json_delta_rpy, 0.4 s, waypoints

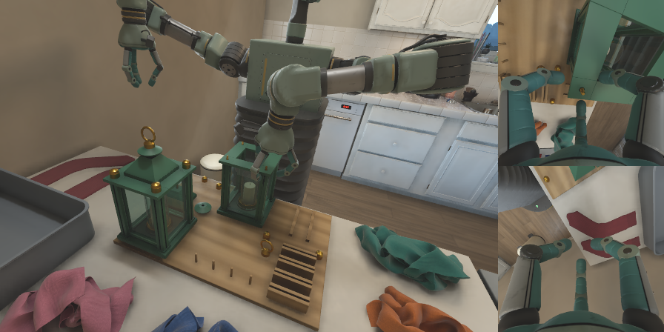R 370 -371 360, 0 0 -100, 55 -83 0, 34, tips 0 -25 146, 22 13 146, -22 13 146. L 421 59 199, -13 -13 -98, -69 -70 18, 56, tips 0 37 138, 31 -18 138, -31 -18 137. Base. Camera 963 186 530, -83 -27 -50, -36 93 9

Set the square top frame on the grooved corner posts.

{"right": {"position": {"x": 0.1, "y": -0.1, "z": -0.1}, "index": {"index_x": 0.2, "index_y": 0.7, "index_z": 0.0}, "middle": {"middle_x": -0.3, "middle_y": 0.1, "middle_z": 0.1}}, "left": {"position": {"x": 0.4, "y": -0.5, "z": 11.7}, "thumb": {"thumb_x": 0.0, "thumb_y": -1.2, "thumb_z": -1.2}, "index": {"index_x": 0.6, "index_y": 0.3, "index_z": 0.2}, "middle": {"middle_x": -0.3, "middle_y": 0.3, "middle_z": 0.0}}, "base": {"forward": 0.0, "left": 0.1, "turn_left": 0.0}}
